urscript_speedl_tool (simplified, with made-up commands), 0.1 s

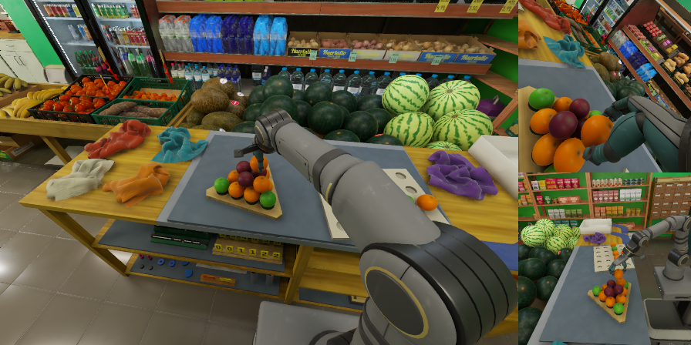R -1 395 464, 0 100 5, -17 -5 98, 49, tips 13 7 105, 18 68 106, 3 68 105. Base. Camera 577, 0 69 73, 100 0 0

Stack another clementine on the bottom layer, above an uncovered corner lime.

speedl(in_tool([0.184, 0.099, 0.068, 0.01, 0.02, -0.31]), a=5)
rq_move(148)
set_thumb([0.000, 0.000, 0.000])
set_index([0.000, 0.000, 0.000])
set_middle([0.000, 0.000, 0.000])
set_base([0.000, 0.000, 0.00])
